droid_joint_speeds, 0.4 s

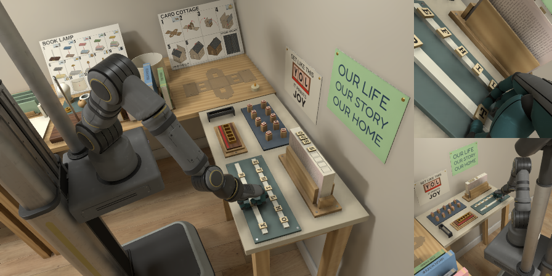R joints 55 34 3 117 94 24 -130, 396 -288 9, 5 -1 -100, 98 -17 5, 10, tips 14 23 91, 15 54 92, 5 36 62. Torso joints 524. Base. Camera 183 -730 713, 19 74 -65, 92 -37 -15

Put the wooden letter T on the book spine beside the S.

[0.00, -0.02, 0.00, 0.00, -0.03, 0.00, 0.03, 1.00, 0.002, 0.014, -0.003, 0.003, -0.015, -0.005, 0.000, -0.002, -0.012, 0.000, 0.000, 0.000, 0.000]
